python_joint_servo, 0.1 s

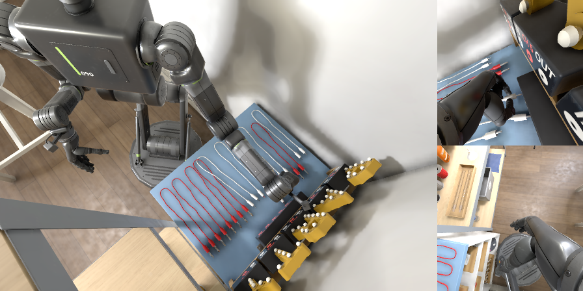R joints -15 8 -19 140 5 -100 90, 264 -87 122, 4 69 -72, 53 -62 -58, 96, tips 15 -12 123, 21 106 124, 4 106 125, -13 107 122, -28 104 102. L joints 12 25 40 70 -23 -90 105, 267 684 16, 21 13 -97, 81 -57 10, 0, tips 14 -35 106, 19 -55 108, 6 -45 63, -10 -43 56, -22 -42 51. Torso joints 364. Base. Camera 449 380 940, -35 -1 -94, -12 99 3
right.servo_j([-0.259, 0.144, -0.333, 2.451, 0.092, -1.752, 1.567])
right.gripper.move(0.096)
right.move_thumb(0.015, -0.012, 0.123)
right.move_index(0.021, 0.106, 0.124)
right.move_middle(0.004, 0.106, 0.125)
right.move_ring(-0.013, 0.107, 0.122)
right.move_little(-0.028, 0.104, 0.102)
left.servo_j([0.216, 0.435, 0.691, 1.225, -0.398, -1.575, 1.824])
left.gripper.move(0.000)
left.move_thumb(0.014, -0.035, 0.106)
left.move_index(0.019, -0.055, 0.108)
left.move_middle(0.006, -0.045, 0.063)
left.move_ring(-0.010, -0.043, 0.056)
left.move_little(-0.022, -0.042, 0.051)
torso.move(0.364)
base.move(0.000, 0.000, 0.000)

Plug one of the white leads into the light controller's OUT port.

right.servo_j([-0.260, 0.145, -0.332, 2.451, 0.092, -1.751, 1.567])
left.servo_j([0.208, 0.430, 0.690, 1.236, -0.395, -1.580, 1.825])
left.move_thumb(0.018, -0.042, 0.103)
left.move_index(0.020, -0.047, 0.104)
left.move_little(-0.021, -0.042, 0.051)
